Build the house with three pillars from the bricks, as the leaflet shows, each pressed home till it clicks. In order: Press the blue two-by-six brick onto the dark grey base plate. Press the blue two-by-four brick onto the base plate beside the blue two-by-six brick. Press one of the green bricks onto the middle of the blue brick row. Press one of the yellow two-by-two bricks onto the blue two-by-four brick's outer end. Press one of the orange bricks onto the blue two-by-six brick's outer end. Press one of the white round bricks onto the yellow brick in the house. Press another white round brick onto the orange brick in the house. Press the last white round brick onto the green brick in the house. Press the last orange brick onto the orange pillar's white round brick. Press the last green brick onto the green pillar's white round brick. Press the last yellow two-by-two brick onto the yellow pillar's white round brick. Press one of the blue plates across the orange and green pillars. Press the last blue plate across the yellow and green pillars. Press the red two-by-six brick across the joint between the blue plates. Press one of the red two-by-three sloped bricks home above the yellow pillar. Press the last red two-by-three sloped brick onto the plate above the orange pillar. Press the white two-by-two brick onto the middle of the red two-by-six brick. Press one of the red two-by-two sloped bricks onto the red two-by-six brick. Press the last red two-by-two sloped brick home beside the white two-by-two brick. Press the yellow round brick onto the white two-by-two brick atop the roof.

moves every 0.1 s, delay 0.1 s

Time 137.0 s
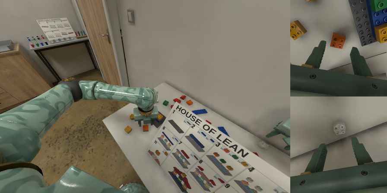C545 R647617295521597512450500587052e631540220 L496628320500600500600500510052e424567323

L499504499
hold
hold
L500506500500499500500
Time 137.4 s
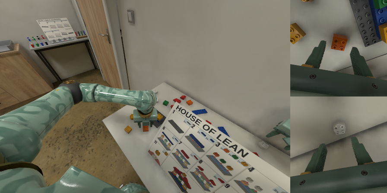C545 R647617295521597512450500587052e631540220 L495629320500600500600500508052e424567323

L500512500
L500515500500499500500
L500515500500498500500
L500512500e499511495
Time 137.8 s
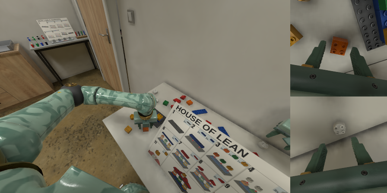C545 R647617295521597512450500587052e631540220 L495634320500600500600500509052e424570322

L500508500
hold
hold
hold
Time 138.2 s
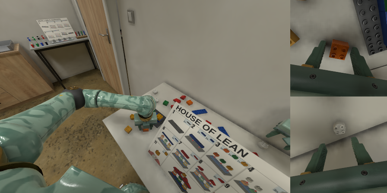C545 R647618295521597512450500587052e631540220 L495637320500600500599500510052e424573321

L500499500500500499460
L500499500500500500460
L499500499500500500462
hold
hold
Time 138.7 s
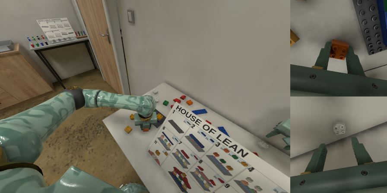C545 R647618295521597512450500587052e631540220 L495637320500600500599500510031e424573321

L500500500
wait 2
L500491500
L499482502500498500500
L499474507500494500500
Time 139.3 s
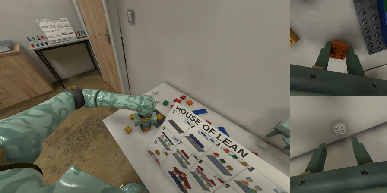C545 R647618295521597512450500587052e631540220 L495636320500600500599500510031e424572321

L499471513500490500500
L499472522500486501500
L499479529499484501500
L499487534499484500500
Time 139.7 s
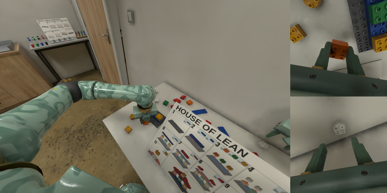C545 R647618295521597512450500587052e631540220 L495625326500600501597500524031e424565324

L498493535500484500500
L498497535500484500500
L499500535501484500500
L499503534501485500500
